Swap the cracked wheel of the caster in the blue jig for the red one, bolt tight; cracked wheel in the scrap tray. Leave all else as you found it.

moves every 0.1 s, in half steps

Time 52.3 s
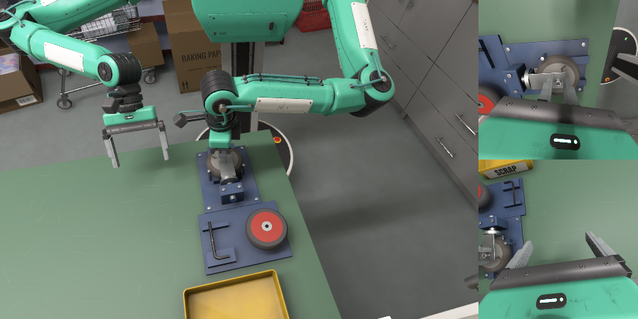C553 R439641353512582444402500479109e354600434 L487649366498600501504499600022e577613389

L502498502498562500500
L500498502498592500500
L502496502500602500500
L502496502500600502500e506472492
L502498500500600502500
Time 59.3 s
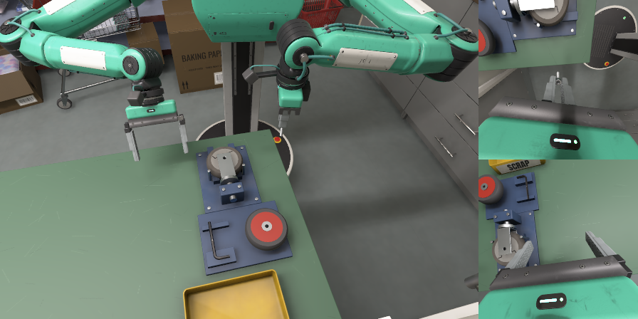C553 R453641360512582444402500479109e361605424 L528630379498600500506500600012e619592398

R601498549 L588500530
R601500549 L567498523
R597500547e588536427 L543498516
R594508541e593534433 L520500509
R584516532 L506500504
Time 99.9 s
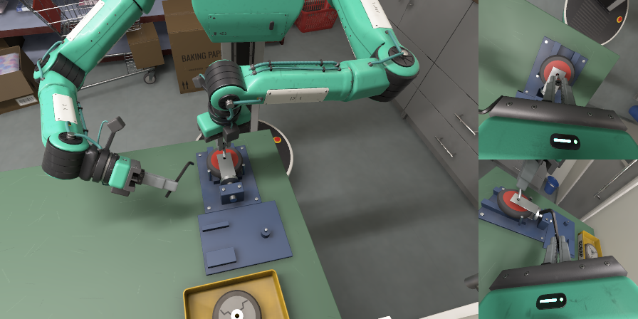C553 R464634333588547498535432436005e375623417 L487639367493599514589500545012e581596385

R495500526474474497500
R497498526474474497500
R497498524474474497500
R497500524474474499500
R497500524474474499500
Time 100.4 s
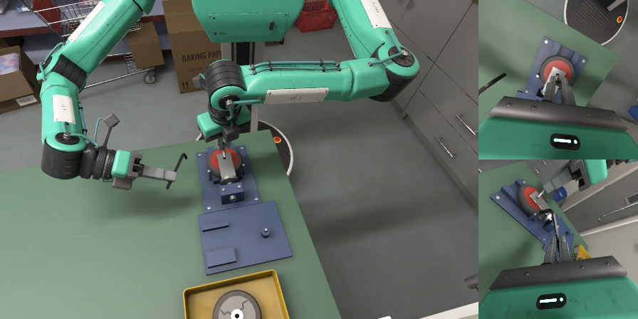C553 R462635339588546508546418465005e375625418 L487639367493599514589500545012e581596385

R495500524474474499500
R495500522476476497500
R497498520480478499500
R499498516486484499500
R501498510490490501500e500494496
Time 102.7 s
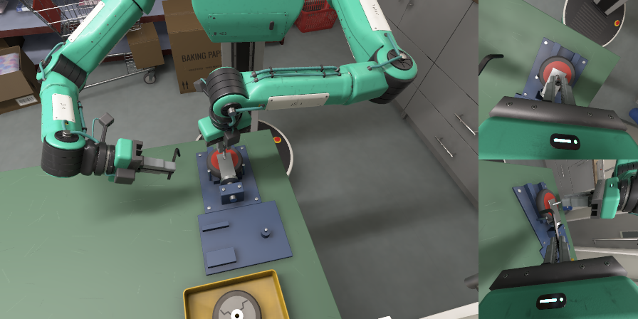C553 R461635345586548518550413496005e375625418 L487641367492598517589500545012e581599385

L500504502
hold
hold
L502498504
L502500504
L502508502e500498500
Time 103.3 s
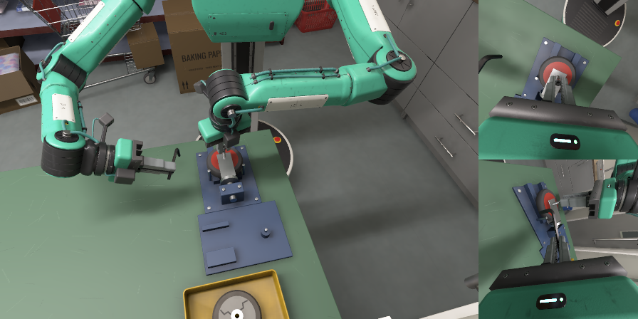C553 R461635345586548518550413496005e375625418 L487642367491598517589500545012e581599385

L502518502
L504524502
L504524504
L502518502
L502512502
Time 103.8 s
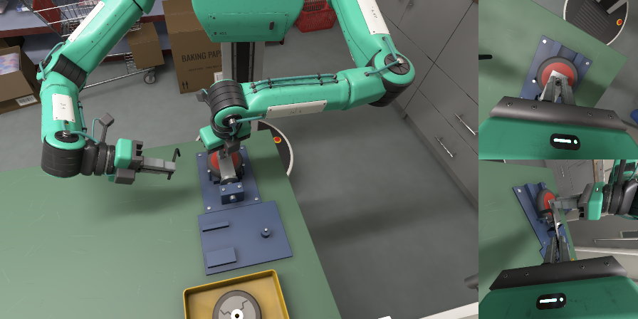C553 R461635345586548518550413496005e375625418 L487648367491598518589500545012e581601386

L502508502
L502506502
L502504502
hold
hold
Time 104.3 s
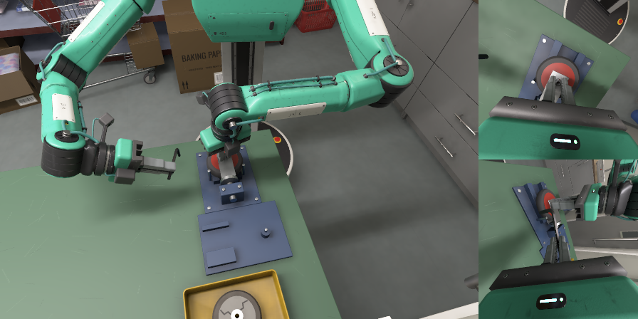C553 R461635345586548518550413496005e375625418 L487650367491598517589500546012e581602386

hold
L502498504500500500510
hold
hold
hold
L502498502496500498500
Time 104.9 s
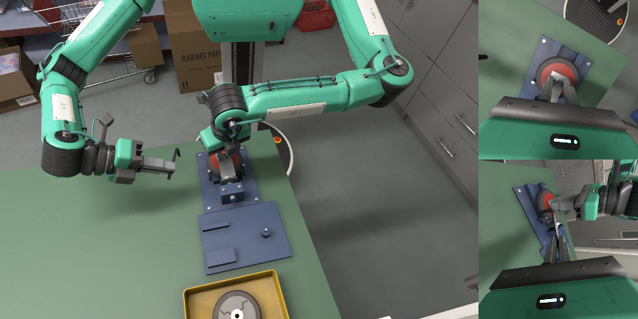C553 R461635345586548518550413496005e375625418 L487650367492598517589500546022e581602386

L502496500492500496500
L500494500486500493500
L500494500480500491500
L502494500480502491500
L502494500486502493500
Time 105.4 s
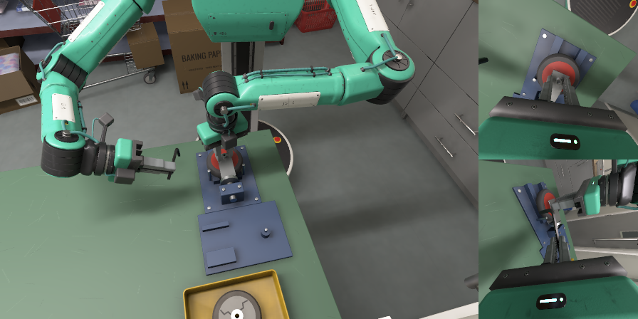C553 R461635345586548518550413496005e375625418 L487649367498600503589500545022e580599385

L502496500492500496500
hold
L502498502498500500500
L502498504498500500478
hold
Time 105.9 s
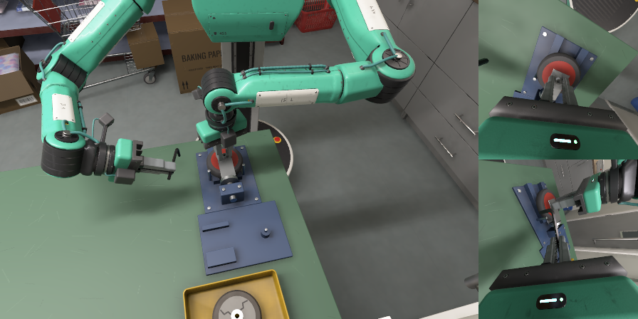C553 R461635345586548518550413496005e375625418 L488649366500600500589501545012e579598385

L502498502
hold
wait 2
L500504500
L500508500500506500500
L500510500500544500500
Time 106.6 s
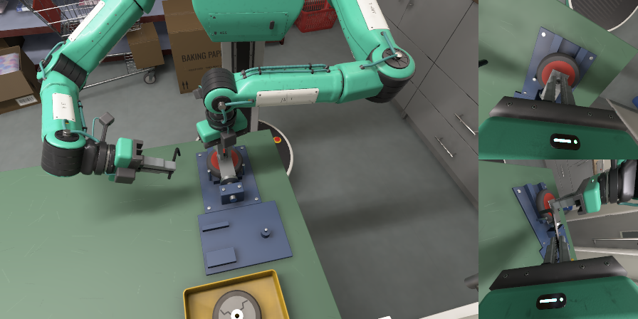C553 R461635345586548518550413497005e375625418 L488649366500600500592500539011e579598385

L500510500502584500500e500490498
L500510500502602500500e502488498
L500510500500608500500e500490498
L500510500500608500500e498490498
L500510500500608500500e498490498
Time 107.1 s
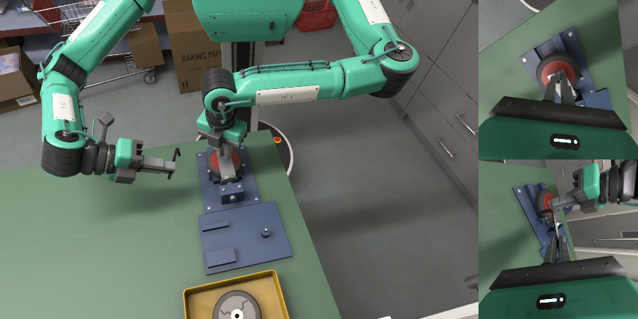C553 R461635345586548518550413497005e375625418 L487649367500600500586500448011e579594384

L502508500502610500500
L502508500502610502500
L502508500500608502500
L502508500500608500500
L502508500500608500500e496490498
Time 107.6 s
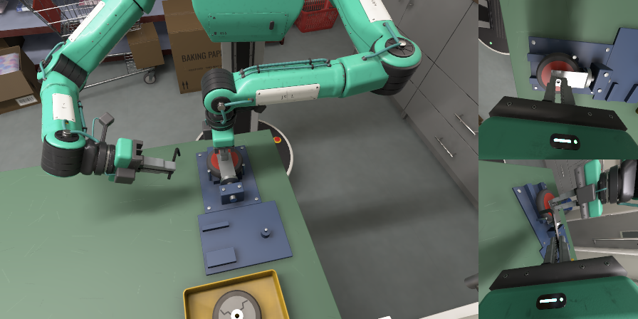C553 R461635345586548518550413497005e375625418 L487649367500600500501500400011e579591384

L502508500500608500500e496490498
L502508500500608502500e502496500
L502508500500610502500e502496500
L502508498500608500500e500496500
L502508498500610500500e494494498
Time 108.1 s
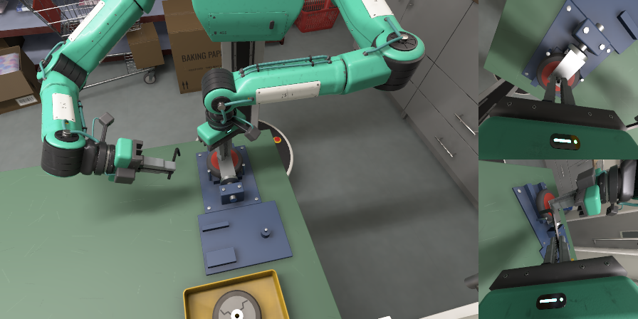C553 R461635345586548518550413497005e375625418 L487649367500600500417500445011e579588383

L502508498500608500500
L502508498500608500500
L502508498500608500500
L500508498500610502500
L500508498500608502500e500498500
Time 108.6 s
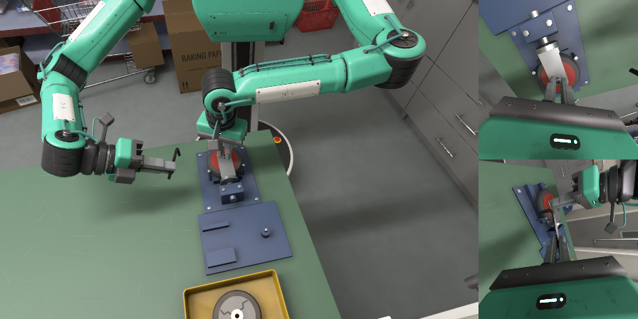C553 R461635345586548518550413497005e375625418 L488649367500600500409500541011e579587383

L500508498500608502500e500496500
L500508498500608500500e500498500
L500508498500600500500e500498500
L500508498500564502500
hold
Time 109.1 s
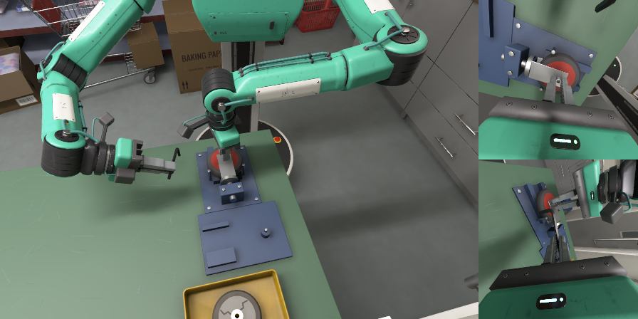C553 R461635345586548518550413497005e375625418 L488649367500600500464500593011e579585383

hold
hold
L500508498498500500511
hold
hold
hold
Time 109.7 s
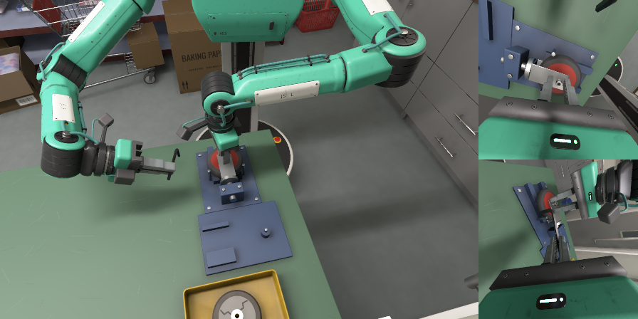C553 R460635344586548518550413496005e375625418 L487651366500600500465500594022e579585383

L502496504500476502500
L502496504500434502500
L502498504498404500500e498504500
L502498502498394498500
L500496502500392500500
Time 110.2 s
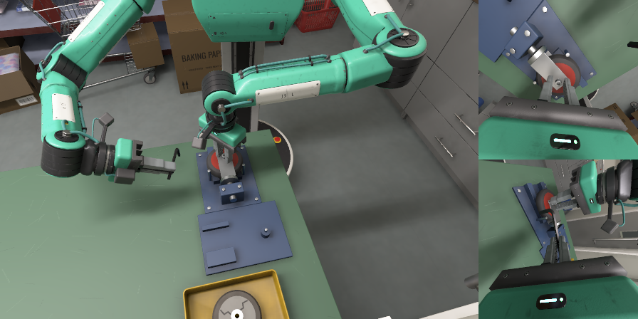C553 R461635345586548518550413496005e375625418 L487650366500600500417500556022e579586383

L502498502500390500500e498508500
L502498502498392500500
L502496504498394500500
L502496504500394500500e496510500
L502498502500394500500
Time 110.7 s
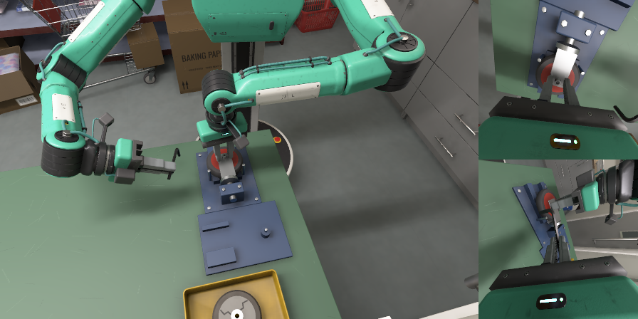C553 R461635345586548518550413496005e375625418 L487650366499600500409500459022e579588383

L502498502498394500500e498506500
L502498502498392500500
L502498502498392500500
L502498504500392500500e496506500
L502498504500394500500
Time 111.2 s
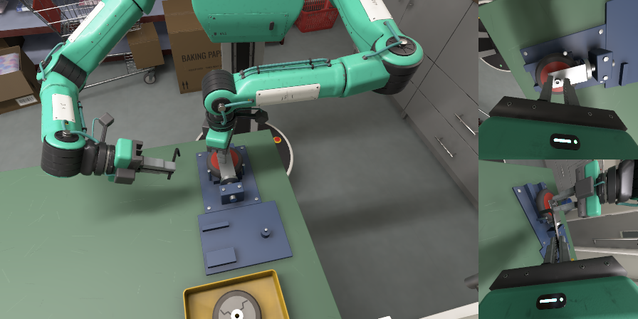C553 R461635345586548518550413496005e375625418 L487650366499600500486500401022e580590384

L500498502500394500500
L500498502500394500500
L502496502498392500500e496508500
L502496502498392500500
L502498502498392500500
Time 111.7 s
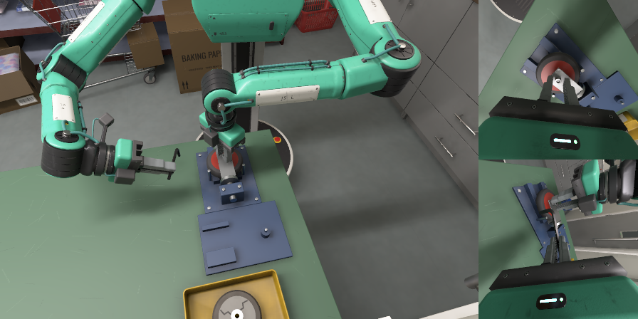C553 R461635345586548518550413496005e375625418 L487649366499600500576500436022e580593384

L502498504500394500500
L502498504500392500500e498512502
L502498502498392500500
L502498502498392500500
L502498504500394500500e498514502
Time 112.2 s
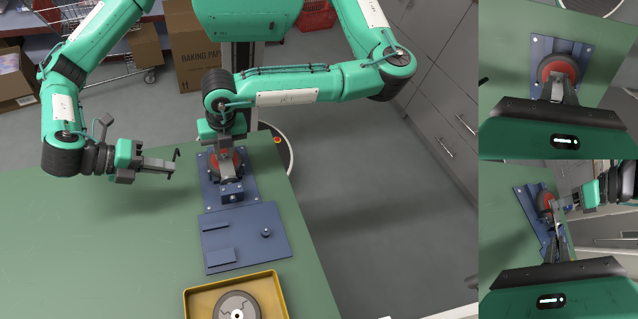C553 R461635345586548518550413496005e375625418 L487649366500600500596500529022e579597385

L502496502500392500500
L502496502498418500500
L500498502498460500500
hold
hold
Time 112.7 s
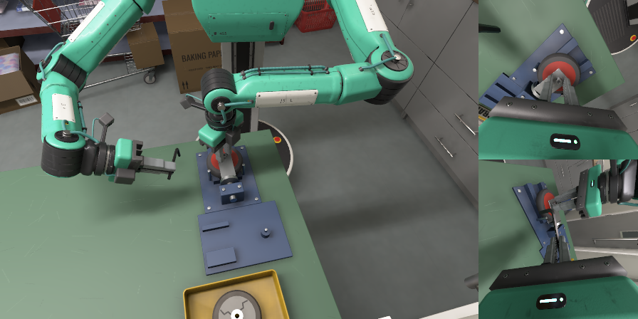C553 R461635345586548518550413496005e375625418 L487649366500600500563500577022e579599385

L502500504500500500478
hold
L502498502
hold
L502498500500524502500
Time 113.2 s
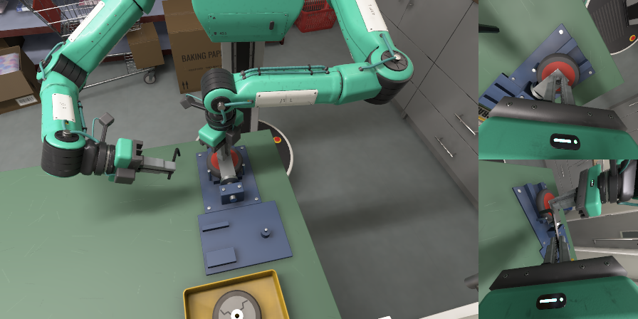C553 R461635345586548518550413496005e375625418 L487649367500600500563500578011e579599385

L502498500500568502500e504486498
L502498500500598500500
L502498500500608500500
L502498500500608500500
L502498500500608500500e496482496
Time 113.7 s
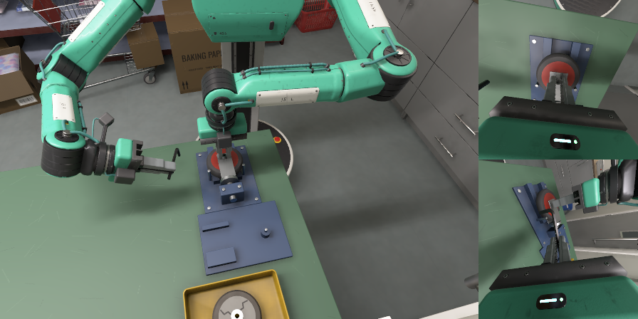C553 R461635345586548518550413496005e375625418 L487649367500600500600500506011e580596385

L500498500500608500500
L500498500500610500500
L500498500500610502500
L500498500500610502500e500486498
L500498500500610500500
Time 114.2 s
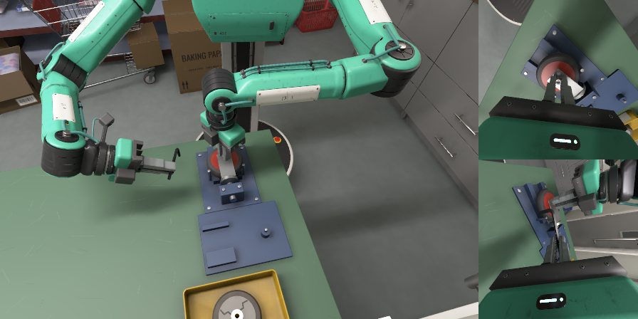C553 R461635345586548518550413496005e375625418 L488649367499600500558501419011e580592384

L500498500500610500500
L500498500500610502500
L500498500500608502500e498488498
L500498500500610500500
L500498500500608500500
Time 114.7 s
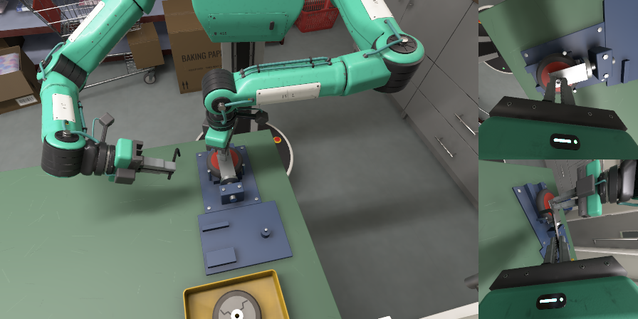C553 R461635345586548518550413496005e375625418 L488649367500600500462500407011e579589384

L500498500500610502500
L500498500500610502500e496490498
L500498500500610500500
L500498500500610500500
L500498500500610502500
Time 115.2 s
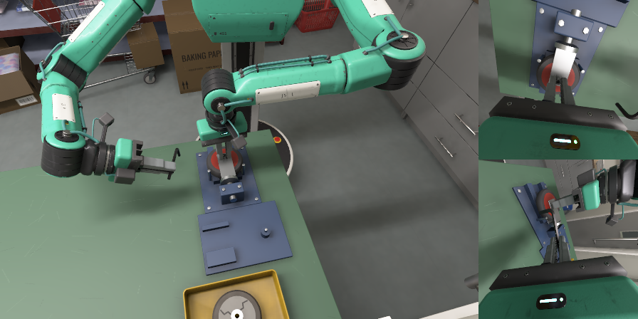C553 R461635345586548518550413496005e375625418 L487649367500600500401500483011e579587383

L500498500500610502500e502492500
L500498500500610502500
L500498500500608500500
L502498500500610500500
L502498500500610502500e496492498
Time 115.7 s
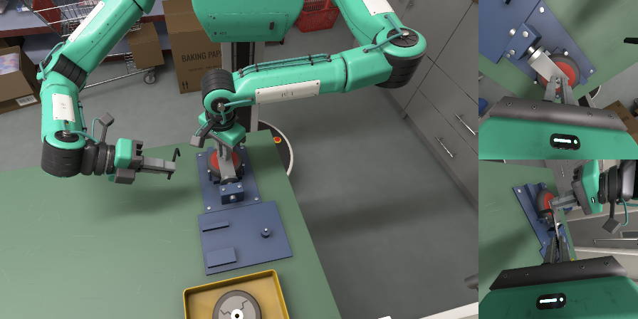C553 R461635345586548518550413496005e375625418 L487649367500600500433500574011e579586383

L502498500500584502500
L502498500500542500500
hold
hold
L502498500498500500511
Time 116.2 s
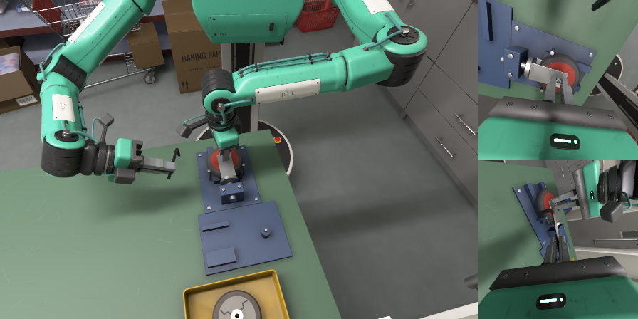C553 R461635345586548518550413496005e375625418 L487649367500600500466499594011e579585383

hold
hold
hold
L502496504500494500500
L502496504500456500500
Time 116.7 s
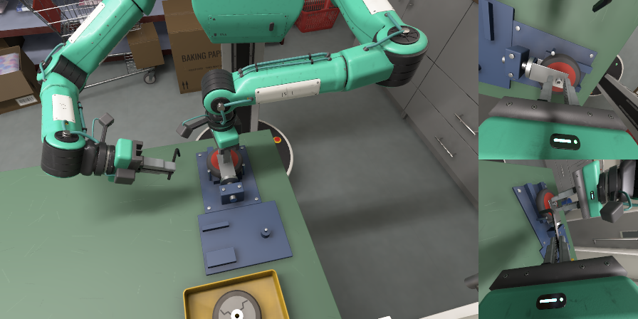C553 R461635345586548518550413496005e375625418 L487649366500600500465500594022e579585383

L502498502498414502500
L502500502498396500500
L502500502500392500500e496504500
L500498502500392500500
L500498502498392500500
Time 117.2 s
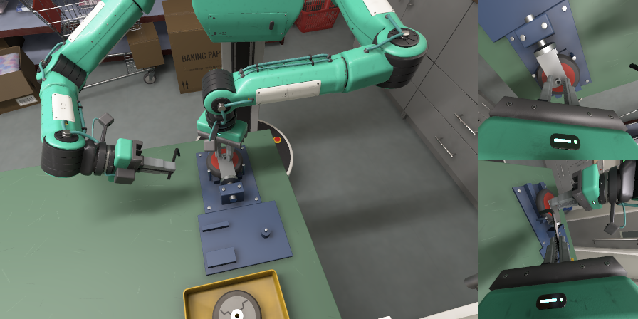C553 R461635345586548518550413497005e375625418 L487649366499600500405499530022e579586383

L502498502498392500500
L502498502498392500500e498506500
L502498504500394500500
L502498504500392500500
L502498502500390500500e498506500
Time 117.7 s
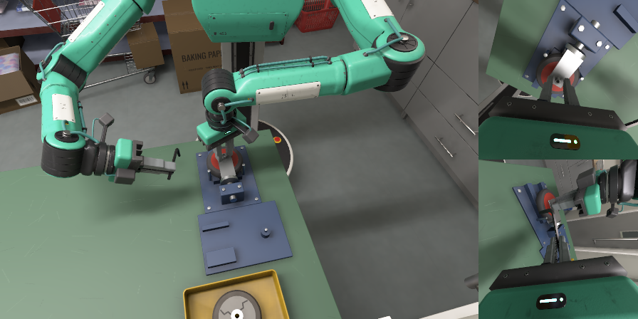C553 R461635345586548518550413496005e375625418 L487649367499600500424500435022e580589383

L502498502498394500500
L500498502498394500500
L502498502500392500500
L502498502500392500500e496506500
L502500504500394500500
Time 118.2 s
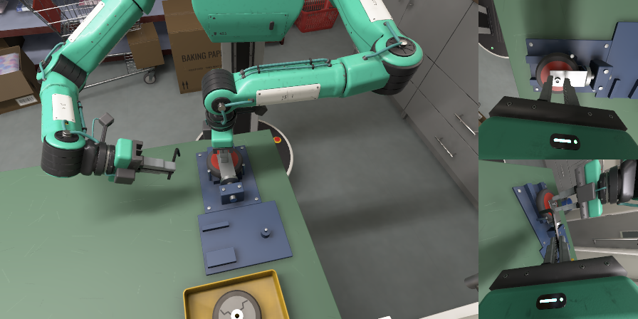C553 R461635345586548518550413496005e375625418 L487649366499600500514500401022e580590384

L500498504498392500500
L502498502498394500500
L502498502500392500500e496508500
L502500502500392500500
L502498502498392500500
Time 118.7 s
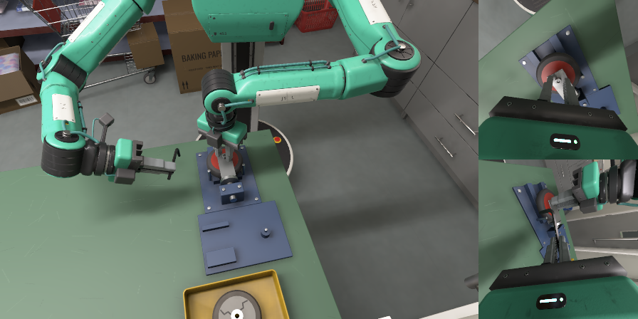C553 R461635345586548518550413496005e375625418 L487649366499600500591500459022e580593384

L502498504498392500500
L502498504500394500500
L502498502500394500500e498512502
L500498502498392500500
L500498502498400500500
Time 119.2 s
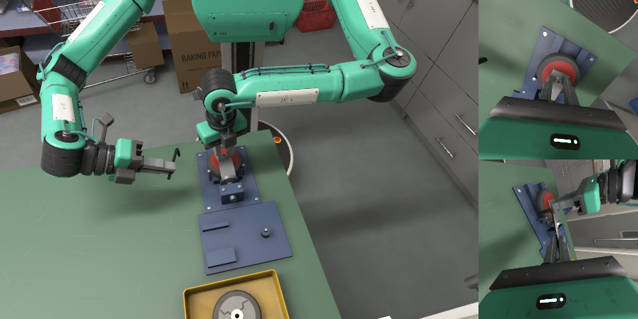C553 R461635345586548518550413496005e375625418 L487649366500600500583500555022e579597385

L502500504500438500500
L502498502500476500500
L502498502
L502498502500500500478
hold
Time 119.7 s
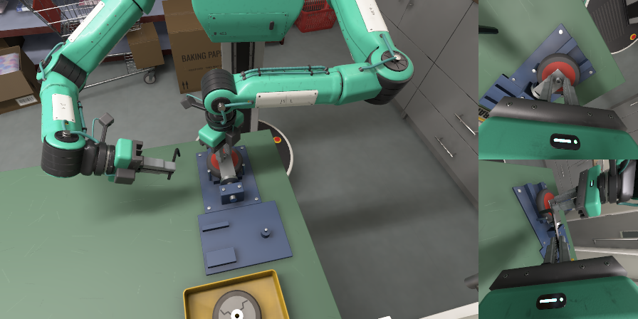C553 R461635345586548518550413496005e375625418 L487649366500600500564500576021e579599385

hold
hold
L500498502498508500500
L500498502498546502500e502488498
L500498502500586502500
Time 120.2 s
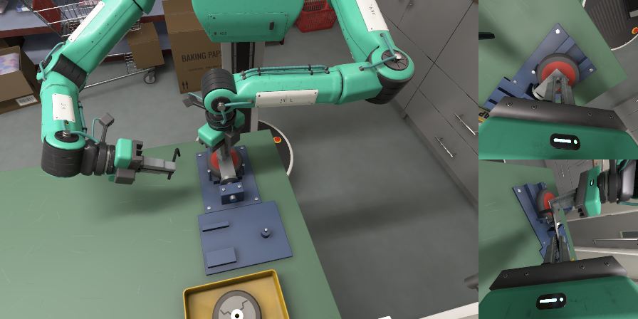C553 R461635345586548518550413496005e375625418 L487649367500600500575501566011e579598385

L500498502502604500500
L500498500502606500500
L500498500500606500500e502484498
L500498500500606502500
L500498500500608502500
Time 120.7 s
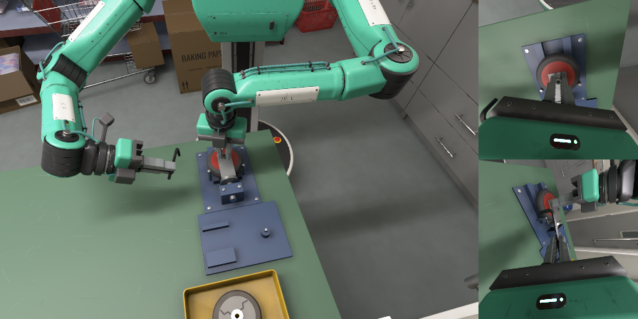C553 R461635345586548518550413496005e375625418 L487649367500600500596500474011e579594384

L500498500500608500500
L500498500500606500500e500486498
L500498500500608502500
L500498500500608502500
L500498500500608500500e498488498
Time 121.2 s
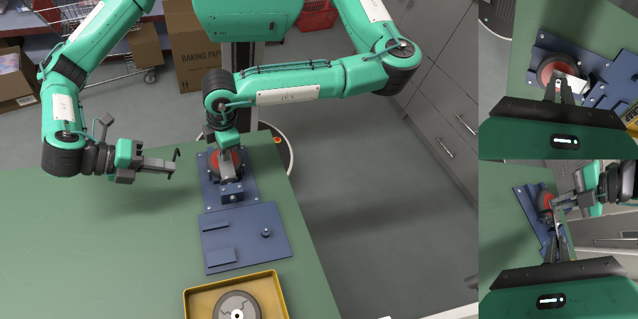C553 R461635345586548518550413496005e375625418 L487649367500600500529500404011e580591384

L500498500500608500500
L500498500500606502500
L500498500500608502500
L500498500500608500500e496486498
L500498500500608500500
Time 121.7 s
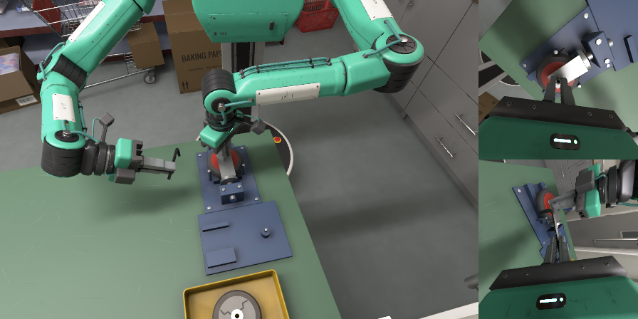C553 R461635345586548518550413496005e375625418 L487650367500600500435500424011e579589383

L500498500500608502500
L500498500500608502500
L500498500500608502500e496492498
L500498500500608502500
L500498500500606502500
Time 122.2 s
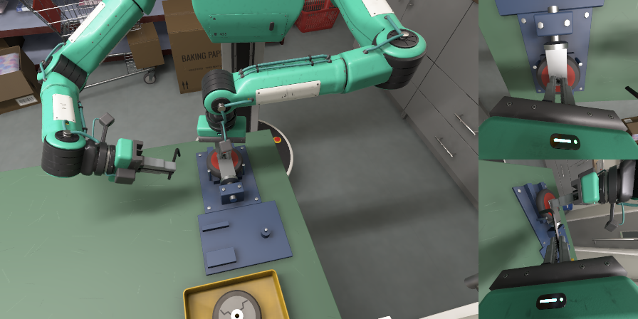C553 R461635345586548518550413496005e375625418 L487650367500600500401500515011e579587383

L500498500500606500500
L500498500500608500500e500492500
L500498500500608502500
L500498500500602502500
L500498500500564502500
